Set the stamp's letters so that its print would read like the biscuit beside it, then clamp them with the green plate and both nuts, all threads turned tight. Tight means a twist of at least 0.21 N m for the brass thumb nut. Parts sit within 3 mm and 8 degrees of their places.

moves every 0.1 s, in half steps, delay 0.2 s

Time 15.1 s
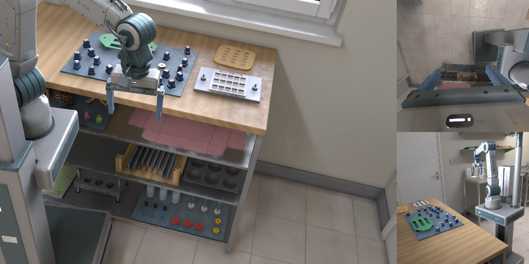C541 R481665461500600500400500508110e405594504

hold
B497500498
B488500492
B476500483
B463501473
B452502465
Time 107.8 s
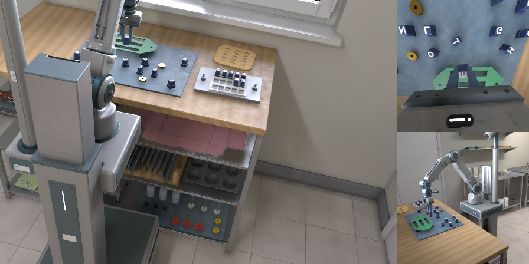C541 R455715643496600498401497516020e458610569

R592500469496538499500
R592500469498540499500
R592500469498540499500
R594498470497540501500
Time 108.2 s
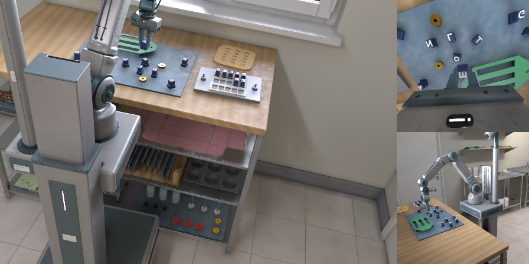C541 R474715637495600497409497542020e463609566

R594500470496538501500
R594500470496538501500
R592500469496540499500
R592500469496540499500
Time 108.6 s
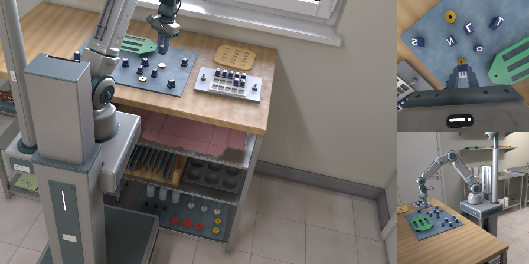C541 R493715630494600497425497566020e468609564

R593500467496540499500e540514494
R594500470496538499500e542516495
R594500470497538501500e540518499
R592500469496540501500
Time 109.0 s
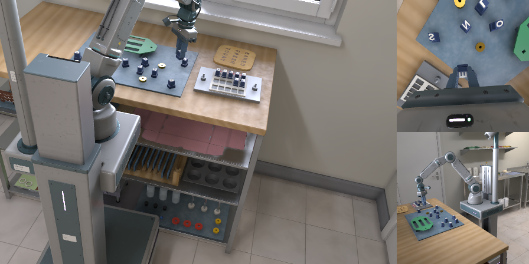C541 R512715624493600496446500584020e475612563

R592500469496540499500
R592502469496540499500
R592504469496538499500
R593508472496538501500
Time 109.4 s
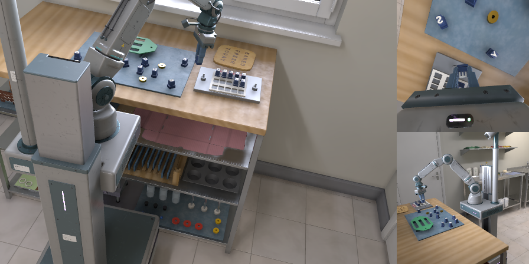C541 R531715618491600495471502596020e483616563

R592512471494538500500
R583516472496536499500
R571516477496532499500
R552512483498524499500
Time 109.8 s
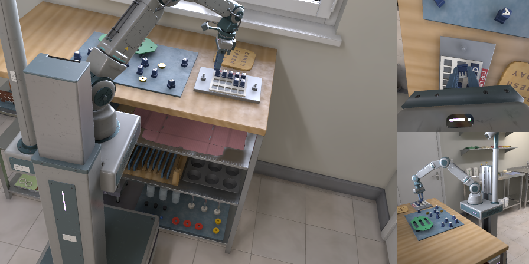C541 R550717612490599495498505600020e492623565

R535510488498514499500
R517506493499508497500
hold
R500500500500500500500
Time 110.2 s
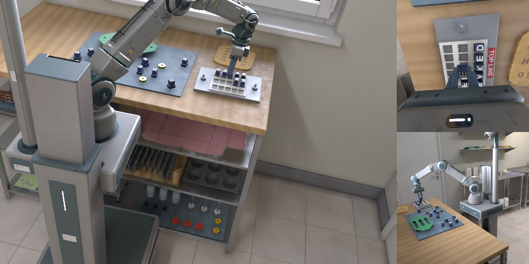C541 R562720608489599495516507598020e499630566

hold
hold
R500504500
R500512500
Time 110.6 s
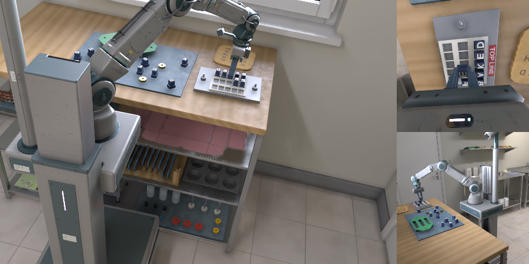C541 R562720607489599495517507598020e499630566

R500522500
R497530501
R497530501
R497526501
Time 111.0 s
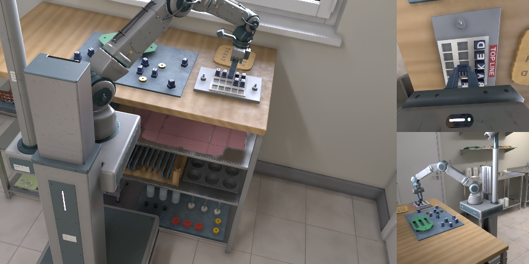C541 R562722607489599494517507598020e500631566

R500518500
R500514500
R502508501
R503504503
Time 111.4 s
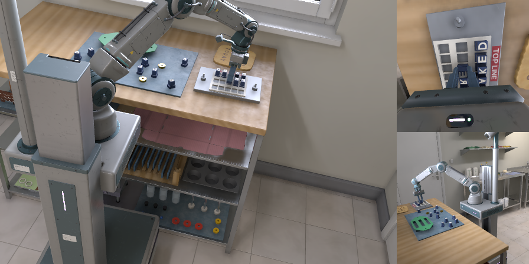C541 R562728608489599495517507598020e501633567

R502502501504500493500
R498506499509500486500
R498508499509500484500
R498510499506500487500
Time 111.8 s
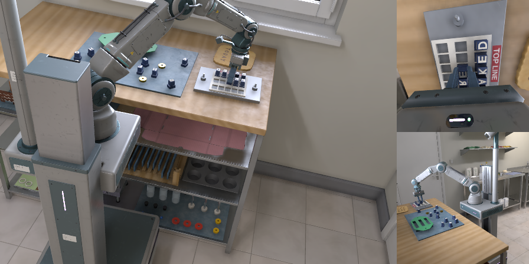C541 R562729608490599495517506598020e501633568

hold
R498500499501500496500
hold
hold
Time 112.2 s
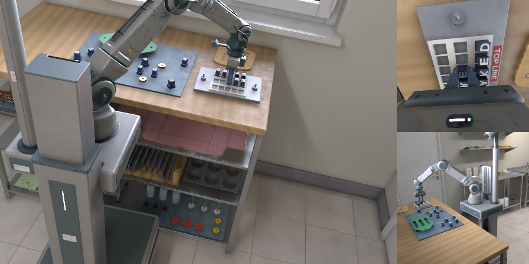C541 R562730608500600500517500598020e498629566

R500500500500500500514
hold
hold
hold
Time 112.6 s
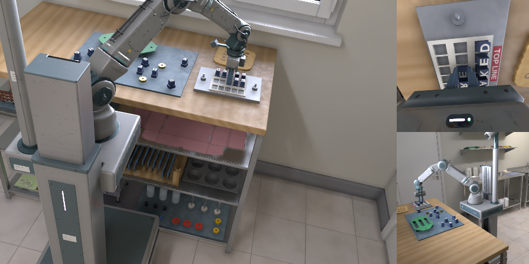C541 R562730608500600500517500598020e497628566

hold
R501492498
R501480498
R500458500500502500500
R492442499500508500500
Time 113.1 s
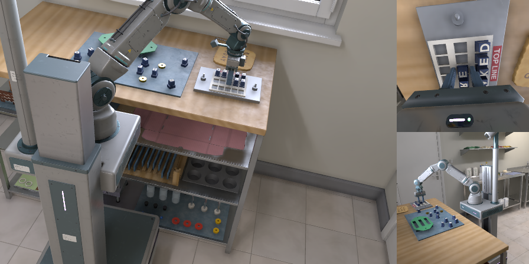C541 R562730608500600500517500598034e497628566

R466438493500520500500
R437448488500530500500
R410470485500536500500
R397488481500538500491
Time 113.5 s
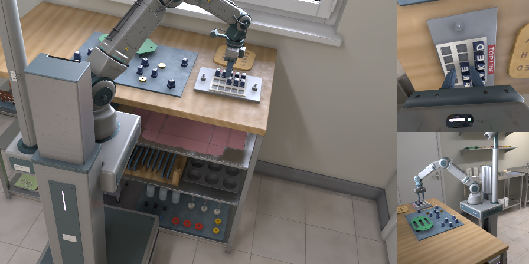C541 R558719607500600501526499596034e493623564

R391500479499538502500
R391500479499538502500
R393504480497538501500
R393510480498536499500e442466473
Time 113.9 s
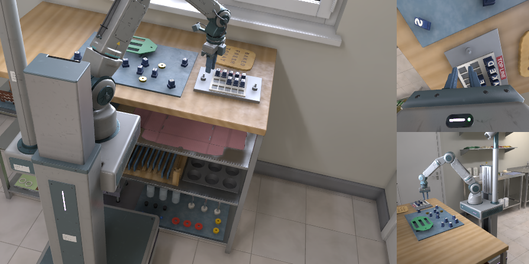C541 R537716603500600501551499586025e478611560

R397518479500536500500
R403526481500536500500
R417530483499532502500
R432530488499526502500
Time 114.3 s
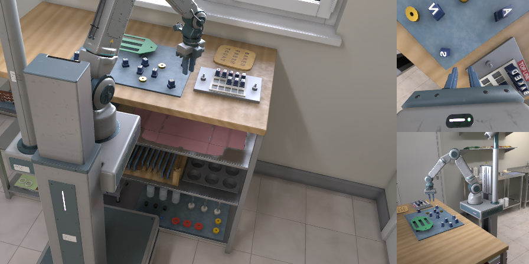C541 R518718599500600500569499572025e466604555

R457522490500518500500
R475514494500510500500
R488506498
hold
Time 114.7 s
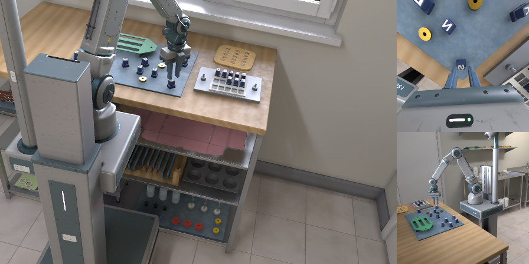C541 R504724597500600500582499557025e460602554

R500500500
hold
R500502500
R500508500
R500518500
R502526501500498500500
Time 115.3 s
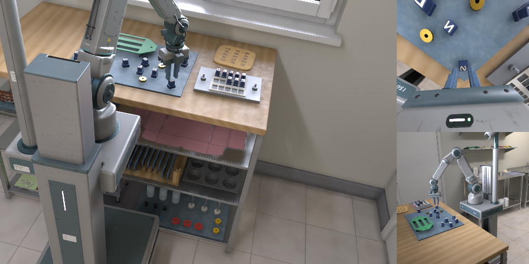C541 R503725596500600500582500557025e460602554

R502530501
R500528500500498500500
R500522500500498500500
R500512500
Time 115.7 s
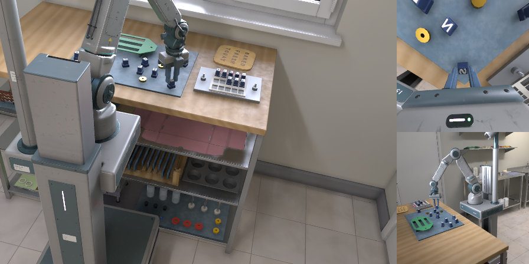C541 R503729596500600500582500557025e461604557

hold
hold
R500500500500500500475
hold
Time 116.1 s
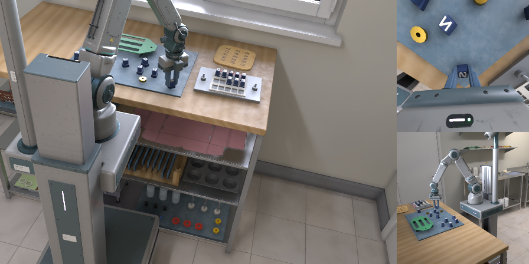C541 R503733596500600500581500558025e463605559

hold
hold
R500498500
R500490500
R500476500
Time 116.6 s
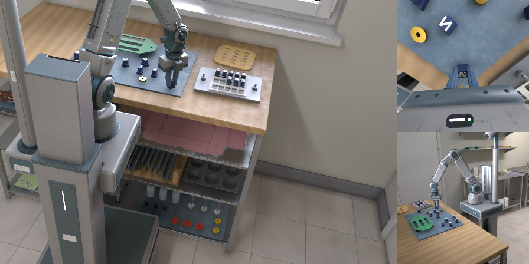C541 R503733596500600500581500558020e463605559

R500456500500498500500
R500442500500494500500
R500450500498482499500
R502468501497472501500
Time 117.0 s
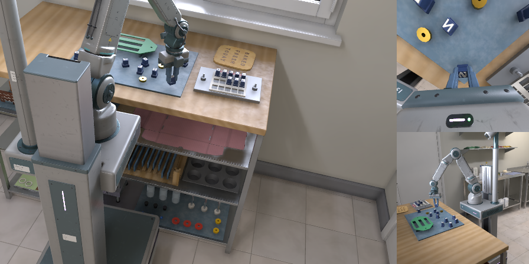C541 R503728597500600500581500558020e461603556

R501486503499476502500
hold
hold
hold
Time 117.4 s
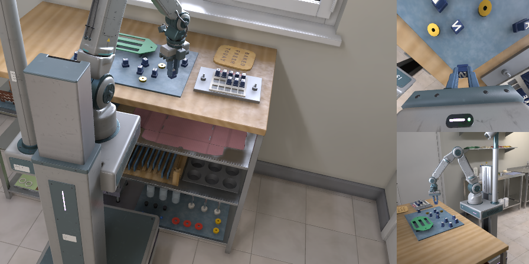C541 R503720597499600500571501570020e459601551

R502492501500484500500
R506484500500468500500
R510480501499460502500
R514484502499460502500
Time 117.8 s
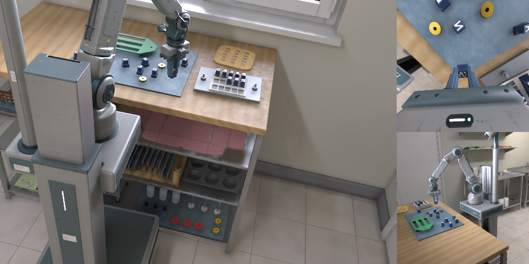C541 R503719597499600500566500575020e459601551

R515486505499458502500
R518490504499458502500
R520492504499460502500
R520496504501460503500
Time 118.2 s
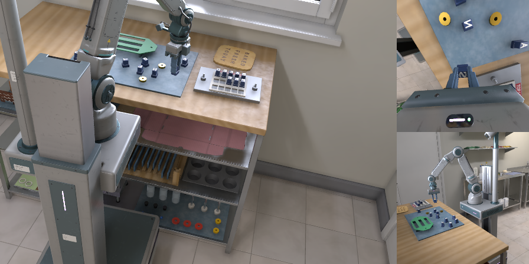C541 R506716597498600499542501591020e460600549

R520496504501460503500
R522498505502458501500
R522500505500458500500
R522500505499460502500
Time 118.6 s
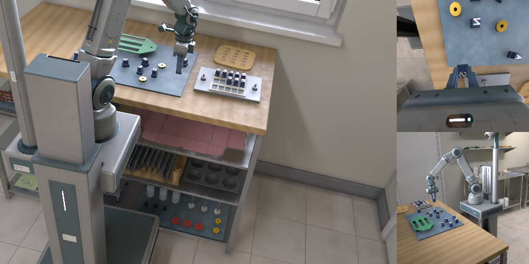C541 R510715598497600499518501598020e463601550

R520500504499460502500
R522500505501460503500
R522500505501460503500
R522500505501460503500
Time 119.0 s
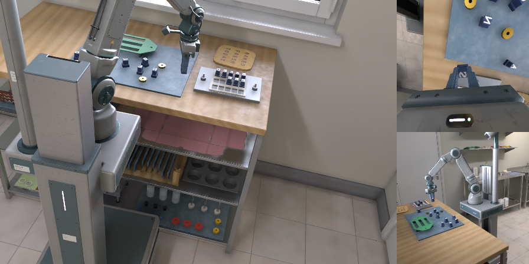C541 R514715599497600498485501599020e467602551

R522500505502458501500
R520500504502458501500
R520500504501460503500
R519500506501460503500
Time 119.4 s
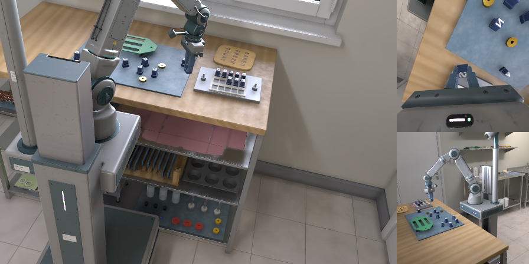C541 R519715600496600498457500590020e471604551

R522500505501460503500
R522500505501460503500
R522500505501460503500
R522500505501458503500
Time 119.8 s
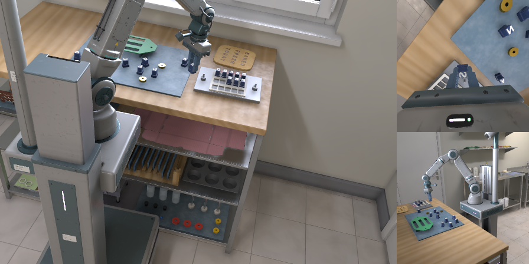C541 R523715601495600498433499575020e474606552

R520500504502458501500
R522500505502460501500
R521500507501460503500
R522500505501460503500
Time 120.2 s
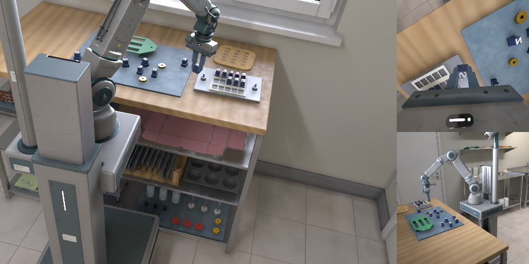C541 R527715602495600497415497552020e478607552

R520500504503460503500
R520500504503460503500
R522500505503458503500
R522502505501458503500
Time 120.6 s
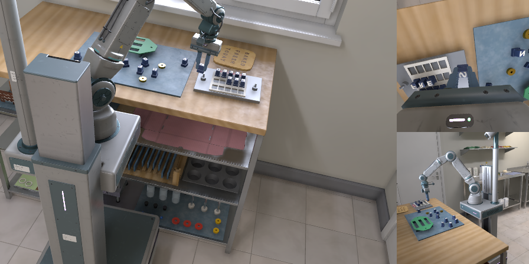C541 R531715603494600497404495526020e483609552

R522502505501460503500
R520502504502460501500e525512494
R519502506503460503500
R520502504503460503500
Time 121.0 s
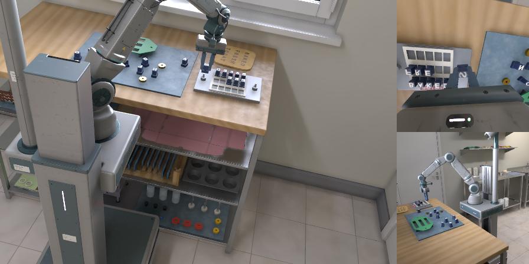C541 R536716604493600496400493497020e487612552

R522502505503460503500
R520504504503460503500
R522504505503460503500
R522504505504458501500
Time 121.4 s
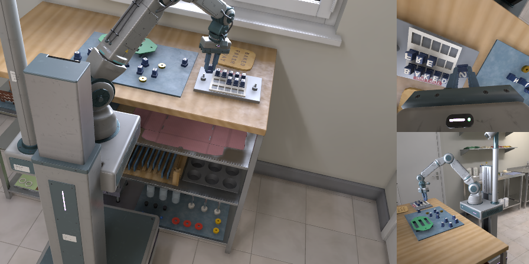C541 R540716605492600496406491468020e492615551

R522504505504458501500
R520502504503460503500
R520504504503460503500
R522504505503460503500
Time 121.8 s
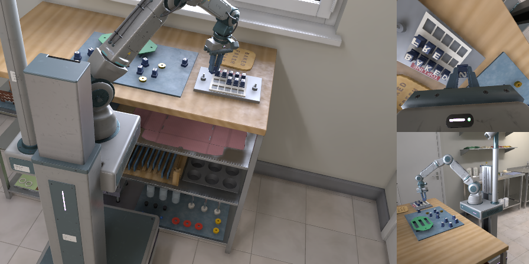C541 R544717606492600496419491442020e497618550

R519504506503460503500
R520504504503460503500
R520506504503460503500
R522506505503460503500
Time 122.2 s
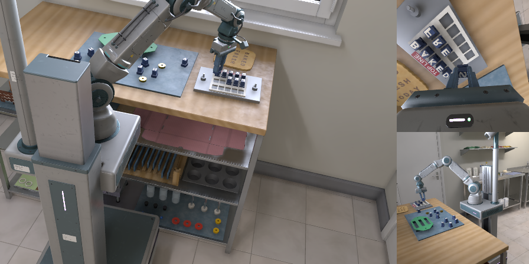C541 R548718607491599495439490422020e501621550

R519506506503460503500
R520504504503460503500
R518504504503464503500
R513504504504472501500
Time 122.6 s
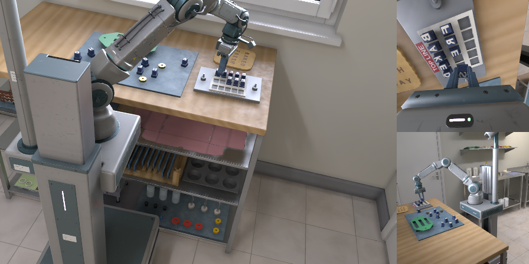C541 R552719608490599494460491409020e505625550

R510504503502480501500
R506500502502488501500
hold
hold
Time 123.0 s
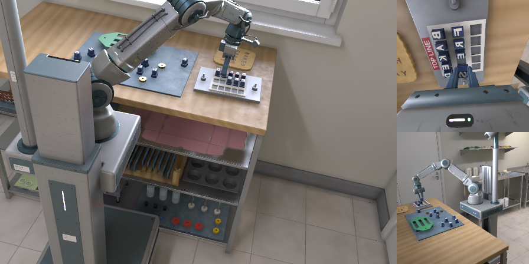C541 R555720609490599494481492402020e508628550

R498500499500500500500
hold
hold
R501506498
R501512498
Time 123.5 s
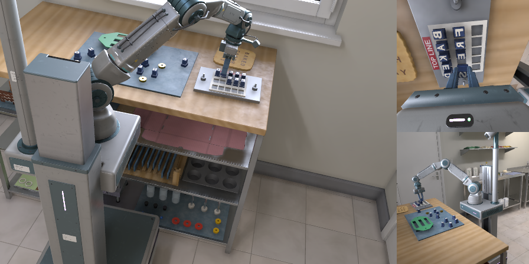C541 R555720609489599494483493402020e509629550

R501522498
R500528500
R500530500
R500528500
